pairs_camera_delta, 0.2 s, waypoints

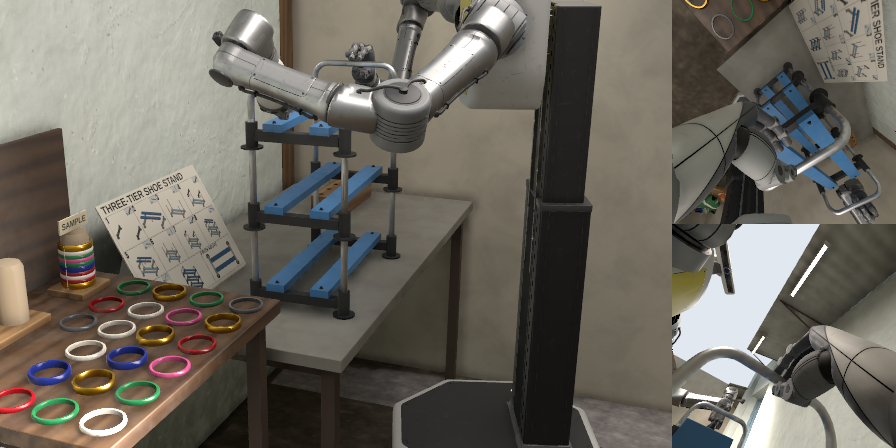R 52 -421 2239, -33 29 -90, -2 -95 -30, 10, tips 16 36 135, 26 61 135, 7 62 135, -12 46 60. L -105 -281 1804, 36 -17 92, 1 -98 -19, 29, tips 15 -28 134, 26 -73 135, 7 -73 135, -11 -43 72. Base. Camera 809, 0 -95 -31

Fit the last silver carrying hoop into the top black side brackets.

R: position x=+0 y=+1 z=+0 rotation rx=+0.7 ry=-0.2 rz=-0.2 grip=-8 thumb thumb_x=-3 thumb_y=+16 thumb_z=-5 index index_x=-2 index_y=-9 index_z=-3 middle middle_x=-1 middle_y=-6 middle_z=-3 ring ring_x=+0 ring_y=+0 ring_z=+0 | L: position x=-1 y=+0 z=+1 rotation rx=+0.0 ry=+0.3 rz=-0.1 grip=+1 thumb thumb_x=+0 thumb_y=+0 thumb_z=+0 index index_x=+0 index_y=+1 index_z=+0 middle middle_x=+0 middle_y=+0 middle_z=+0 ring ring_x=+0 ring_y=+0 ring_z=+0 | base forward=+0 left=+0 turn_left=+0.0
